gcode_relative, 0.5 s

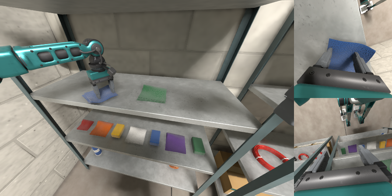R 260 -200 1145, 0 0 -100, 0 100 0, 94. L 501 316 971, 1 2 -100, -84 54 0, 66. Camera 126 18 1234, 81 17 -57, 21 -98 0

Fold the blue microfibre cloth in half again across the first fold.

T2 G91 G1 X-10.9 Y-7.1 Z-0.9 A-0.2 B0.3 C30.0 S66.2
